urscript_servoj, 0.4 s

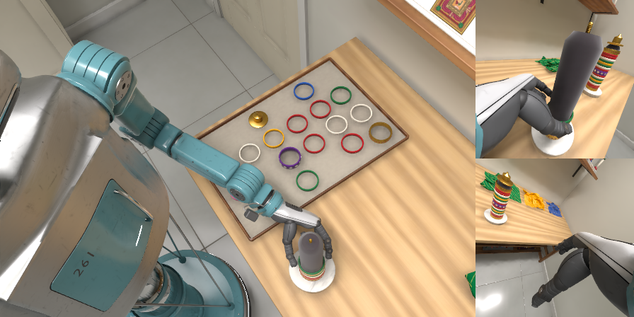R joints 42 48 -26 103 49 -81 20, 526 -316 306, 0 0 -100, 99 15 0, 96, tips 15 -12 123, 21 106 124, 4 106 125. L joints -13 13 -8 104 17 -25 58, 432 179 94, 43 -67 -60, -84 -54 0, 43, tips 15 -7 125, 14 -86 126, 6 -44 67. Torso joints 437. Base. Camera 536 -84 1119, -31 38 -87, 91 38 -15
servoj([0.7402, 0.8335, -0.4524, 1.8050, 0.8475, -1.4176, 0.3426]) # right
rq_move(0) # right
set_thumb([0.015, -0.012, 0.123]) # right
set_index([0.021, 0.106, 0.124]) # right
set_middle([0.004, 0.106, 0.125]) # right
servoj([-0.2324, 0.2299, -0.1344, 1.8161, 0.3024, -0.4446, 1.0084]) # left
rq_move(141) # left
set_thumb([0.015, -0.007, 0.125]) # left
set_index([0.014, -0.086, 0.126]) # left
set_middle([0.006, -0.044, 0.067]) # left
set_torso([0.437])
set_base([0.000, 0.000, 0.0000])

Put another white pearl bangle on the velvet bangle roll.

servoj([0.7402, 0.8335, -0.4525, 1.8059, 0.8473, -1.4181, 0.3433]) # right
servoj([-0.2421, 0.2482, -0.1295, 1.8268, 0.3169, -0.4430, 1.0112]) # left
rq_move(136) # left
set_index([0.015, -0.088, 0.126]) # left
set_middle([0.006, -0.044, 0.074]) # left
